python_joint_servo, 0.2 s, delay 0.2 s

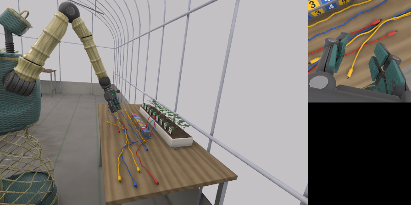R joints 154 6 -9 129 -76 -19 -53, 617 -393 135, 26 -36 -90, -90 -43 -9, 52. Torso joints 566. Base. Camera -38 -1442 498, 70 68 -23, 71 -69 10
arm.servo_j([2.692, 0.100, -0.154, 2.255, -1.333, -0.339, -0.922])
arm.gripper.move(0.052)
torso.move(0.566)
base.move(0.000, 0.000, 0.000)

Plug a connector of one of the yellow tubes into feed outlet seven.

arm.servo_j([2.660, 0.361, -0.024, 2.185, -0.925, -0.517, -1.301])
arm.gripper.move(0.059)
torso.move(0.565)
